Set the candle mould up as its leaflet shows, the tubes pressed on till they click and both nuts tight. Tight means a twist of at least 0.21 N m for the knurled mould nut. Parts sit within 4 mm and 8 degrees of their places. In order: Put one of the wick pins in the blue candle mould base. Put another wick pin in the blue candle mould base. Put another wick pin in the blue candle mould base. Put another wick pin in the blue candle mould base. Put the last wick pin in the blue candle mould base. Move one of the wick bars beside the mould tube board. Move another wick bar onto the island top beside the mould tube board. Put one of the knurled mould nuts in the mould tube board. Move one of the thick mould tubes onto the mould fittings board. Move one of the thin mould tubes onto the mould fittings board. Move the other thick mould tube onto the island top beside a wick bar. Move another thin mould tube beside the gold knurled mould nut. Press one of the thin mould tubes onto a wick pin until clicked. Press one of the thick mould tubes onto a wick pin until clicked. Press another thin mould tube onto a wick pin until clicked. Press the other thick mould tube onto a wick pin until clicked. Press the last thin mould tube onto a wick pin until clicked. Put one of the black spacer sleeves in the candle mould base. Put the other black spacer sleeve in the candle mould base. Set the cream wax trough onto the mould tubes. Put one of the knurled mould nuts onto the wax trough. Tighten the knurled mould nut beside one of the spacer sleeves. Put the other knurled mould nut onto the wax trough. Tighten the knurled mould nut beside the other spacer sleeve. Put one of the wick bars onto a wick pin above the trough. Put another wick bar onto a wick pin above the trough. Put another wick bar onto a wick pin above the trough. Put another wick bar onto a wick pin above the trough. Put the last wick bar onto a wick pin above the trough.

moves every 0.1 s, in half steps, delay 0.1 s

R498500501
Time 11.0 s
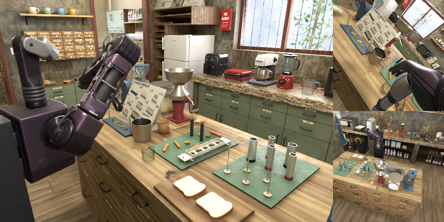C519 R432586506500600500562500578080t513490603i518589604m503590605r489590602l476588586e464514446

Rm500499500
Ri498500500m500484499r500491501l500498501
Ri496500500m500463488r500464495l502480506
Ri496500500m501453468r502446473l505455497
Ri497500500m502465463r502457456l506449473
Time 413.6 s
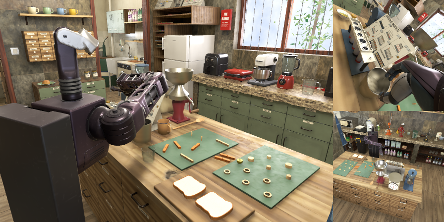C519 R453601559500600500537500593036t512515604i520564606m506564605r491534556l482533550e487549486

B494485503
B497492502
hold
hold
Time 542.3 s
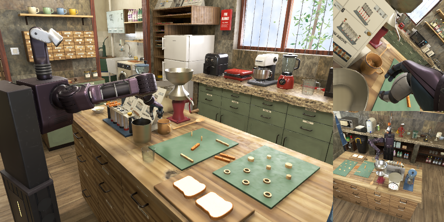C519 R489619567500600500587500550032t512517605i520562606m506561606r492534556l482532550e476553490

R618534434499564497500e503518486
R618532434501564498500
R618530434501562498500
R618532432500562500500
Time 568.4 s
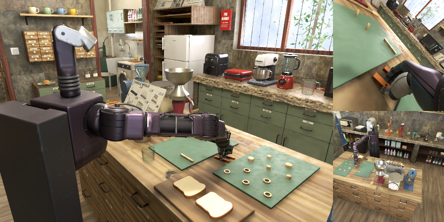C519 R569652512500600500555500584010t513527604i519550605m505549605r492533551l483533546e532577438

R498466499
R496432498e512458482
R496400500r500501498l500501499e513440473
R496386498
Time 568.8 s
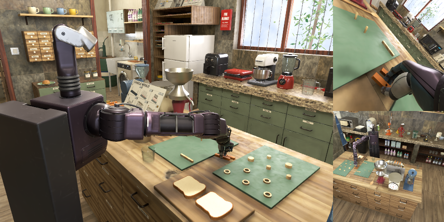C519 R569646512500600500555500584010t513527604i519550605m505549605r492533550l482533545e533573436

R496396500
R496420498
R496454500
Rr500501499l500501499
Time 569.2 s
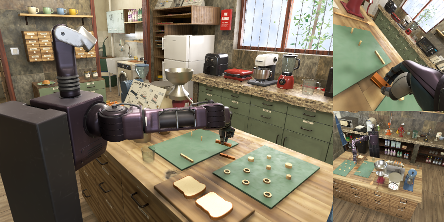C519 R569626512500600500555500584010t513527604i519550605m505549605r492534548l482534544e535563431

hold
R498498499
hold
hold
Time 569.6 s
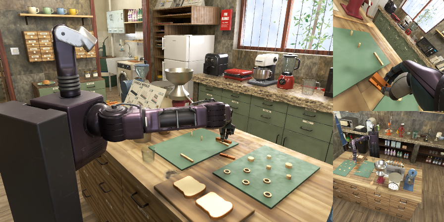C519 R569625512500600500555500584010t513527604i519550605m505549605r492535547l482535543e535563431

E509500
E533500
E566501
E596502
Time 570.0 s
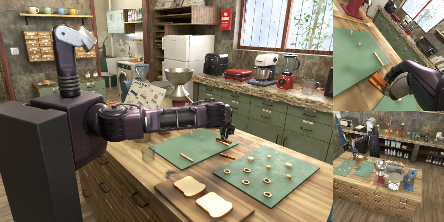C519 R569625512500600500555500584010t513527604i519550605m505549605r492535547l482535543e535563431

E614502
E612502
E590502
E556501
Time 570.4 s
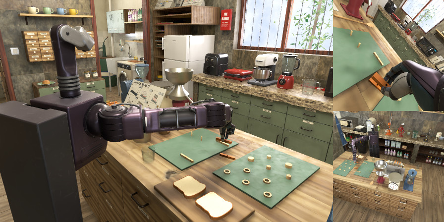C519 R569625512500600500555500584010t513527604i519550605m505549605r492535547l482535543e535563431

hold
hold
hold
hold
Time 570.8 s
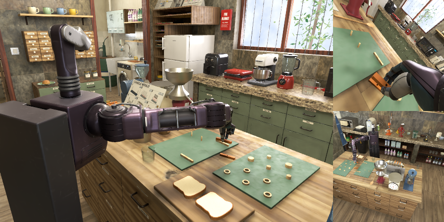C519 R569625512500600500555500584010t513527604i519550605m505549605r492535547l482535543e535563431

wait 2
B500501500
B503506500
B507516499
B511527499
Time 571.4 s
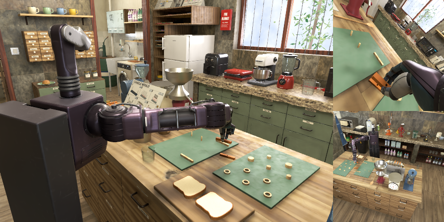C519 R569625512500600500555500584010t513527604i519550605m505549605r492535547l482535543e534563432

B515537499
B519546499
B522553498
B524557498
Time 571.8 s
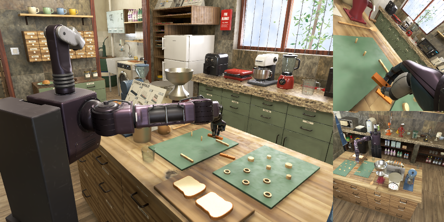C519 R559624524500600500555500583010t513527604i519550605m505549605r492535547l482535543e524563444

B526560498
B526561498
B526561497
B524559497
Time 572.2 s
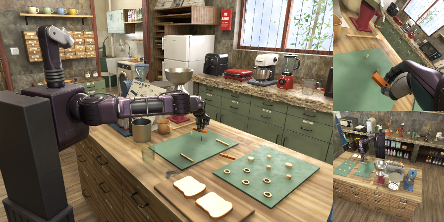C519 R542625545500600500556500583010t513527604i519550605m505549605r492535547l482535543e507563465

R496498500 B522553498
B519546499
B516538499
B512529499
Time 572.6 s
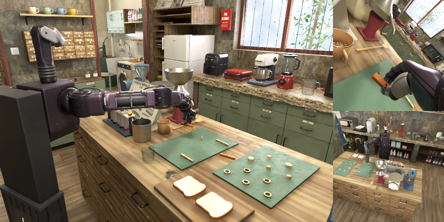C519 R527625564500600500556500583010t513527604i519550605m505549605r492535547l482535543e491563483

Ri500496499r499501499 B508518499
hold
hold
hold
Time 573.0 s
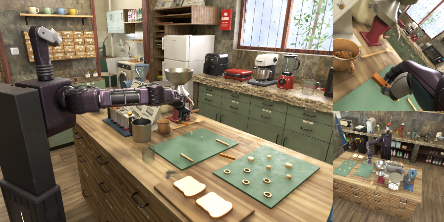C519 R521625571500600500556500583010t513527604i520550605m505549605r491536547l482535543e486563490

R472490510500490500500 B500501500
R438482528500480500500
R407472542499468498500
R392468544500462500500
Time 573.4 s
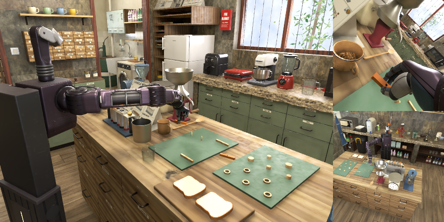C519 R517623572500600500551500586010t513527604i520550605m505549605r491536547l482535543e486562490

R386464544500458500500e496480520
R381464547501458502500e494480525
R378464550500456500500e491480533
R378466550500456500500e488486542
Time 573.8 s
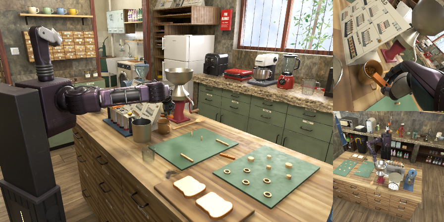C519 R496617581500600500527500596010t513527604i520550605m505549605r491536547l482535543e485559494

R380464549500456500500e485486546
R380464549501456502500e482486552
R380464549501456502500
R380464549501458502500
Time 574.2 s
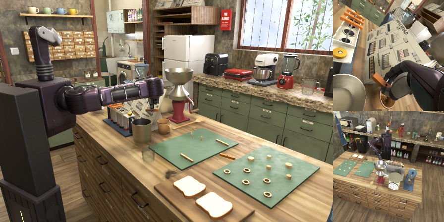C519 R473611592500600500498500600010t513527604i520550605m505549605r491536547l482535543e482556503

R380464549500458500500
R380466549500458500500
R380466549500456500500e454492573
R381468549501456502500e448492574
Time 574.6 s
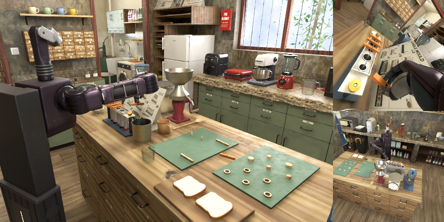C519 R450604602500600500469500595010t513527604i520550605m505549605r491536547l482535543e476554516

R389486545501460502500
R401510538500466500500
R436534524500478500500
R468542512
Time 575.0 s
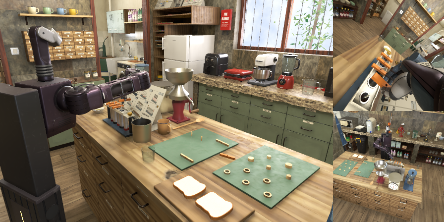C519 R429601611500600500445500583010t513527604i520550605m505549605r491536547l482535543e466555530

R492532501
R497516497502500499500
hold
hold
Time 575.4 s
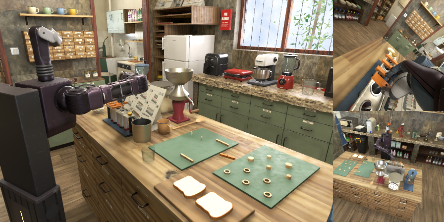C519 R426607612500600500441500581010t513527604i520550605m505549605r491536547l482535543e463559532

hold
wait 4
R499500498
hold
hold
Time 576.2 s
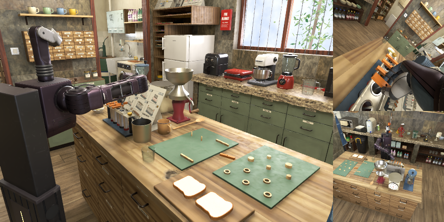C519 R425608612500600500441500581010t513527604i520550605m505549605r491536547l482535543e464559532

hold
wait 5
R492502506500492500500
R489506509501488502500
R488506508500490500500
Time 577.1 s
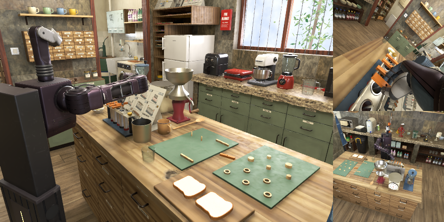C519 R426608612500600500440500580010t513527604i520550605m505549605r491536547l482535543e463560533

R493502503500494500500
hold
hold
hold
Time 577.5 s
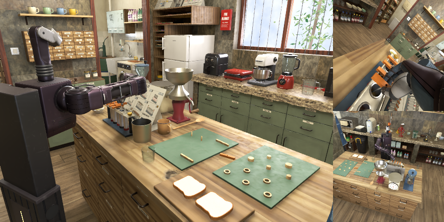C519 R424609614499600500436499577010t513527604i520550605m505549605r491536547l482535543e462561534

hold
R496500500
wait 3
R497500499
R497504499
R497508499
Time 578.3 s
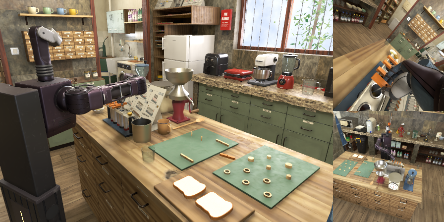C519 R424609614499600500436499577010t513527604i520550605m505549605r491536547l482535543e462562534

R497512499
R497512499
R497510499
R497510499
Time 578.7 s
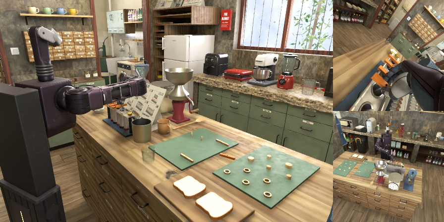C519 R424611614499600500436499577010t513527604i520550605m505549605r491536547l482535543e462563534

R497510499
R497510499
R496510500
R496508500
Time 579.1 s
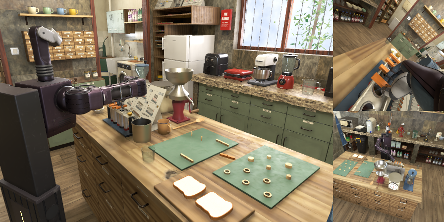C519 R424613614499600500436499577010t513527604i520550605m505549605r491536547l482535543e462564534

hold
R497500499
hold
Rt502509498
R497500499
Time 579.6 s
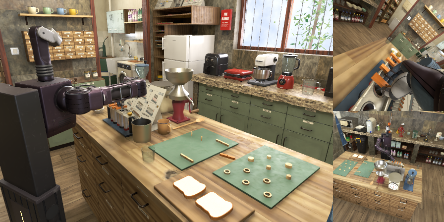C519 R424614614499600500436499577010t513527604i520550605m505549605r491536547l482535543e462565534

R499502498
R498504496
R498504496
R497506499
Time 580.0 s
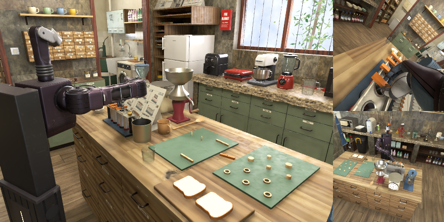C519 R424615613499600500436499577010t514527604i520550605m505549605r491536547l482535543e462565534

R497506499e499496503
R496508500
hold
R497498499
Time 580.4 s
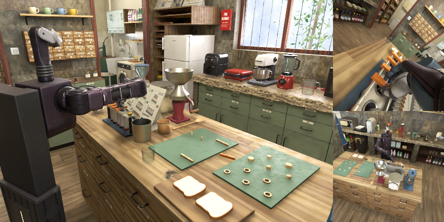C519 R424616613499600501436499577010t514527604i520550605m505549605r491536547l482535543e462565534

hold
hold
Rt500509497i499495498
hold
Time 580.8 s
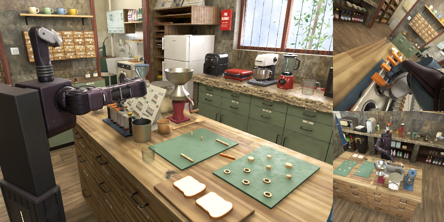C519 R424616613499600500436499577010t514527604i520550605m505549605r491536547l482535543e462565534

hold
R500494500497496503500
R501488502494492507500
R499490503496492506500
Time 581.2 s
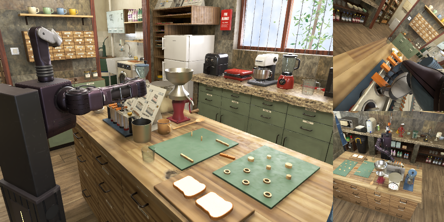C519 R425615613498600499435499576010t514527604i520550605m505549605r491536547l482535543e462565534

R496494500
hold
R497496499500500500500
hold
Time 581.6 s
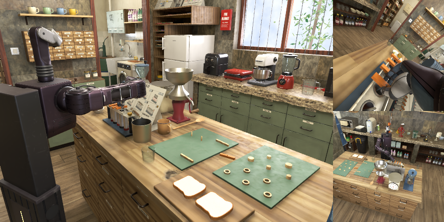C519 R425614613496600498433499574010t514527604i520550605m505549605r491536547l482535543e461566535

hold
hold
Rt499510497m500496499
hold
hold
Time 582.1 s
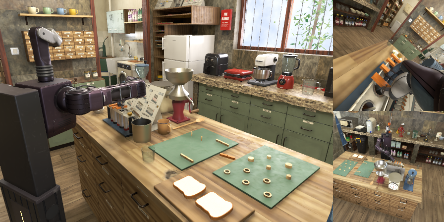C519 R425614614496600498433499574010t514527604i520550605m505549605r491536547l482535543e461566535

R496502500501500497500
R495504498501502493500
R495506498
R495506498
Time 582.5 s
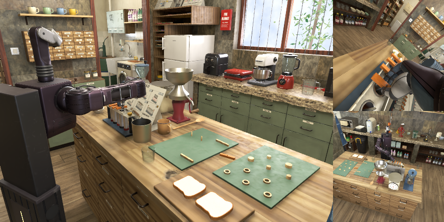C519 R425615614497600498433500574010t513527604i520550605m506549606r491536547l482535543e461565535

R497508499
R497508499
R497498499
hold
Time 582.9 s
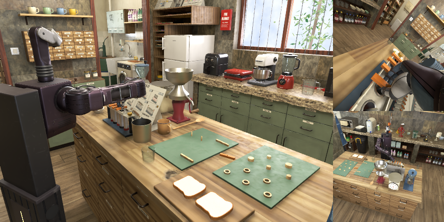C519 R424616614499600498433500575010t513527604i520550605m506549606r491536547l482535543e461566535

hold
Rt502509497i499496499m499494497
hold
hold
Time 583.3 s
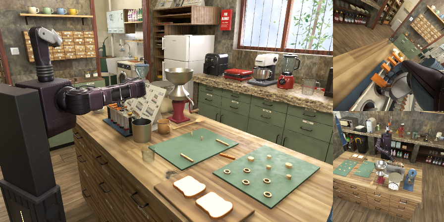C519 R424615614499600498433500575010t513527604i520550605m506549606r491536547l482535543e461565535

R498496501496500511500
R499494503492502521500
R499496503491502519500
R498498501496500511500
